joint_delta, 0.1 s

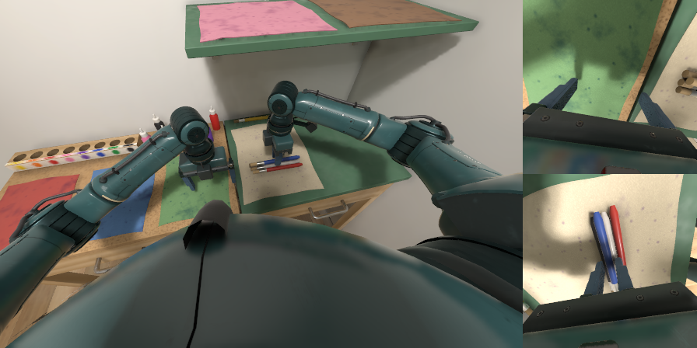R joints 62 36 -68 100 68 -98 -31, 458 -150 835, 1 0 -100, -100 1 -1, 21. L joints 51 20 -60 104 56 -110 68, 412 61 830, 0 0 -100, 0 -100 0, 110. Torso joints 351. Base. Head -13 54. Camera 100 -16 1269, 57 -13 -81, -22 -97 0

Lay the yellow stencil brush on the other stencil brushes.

R512494504488502493494500
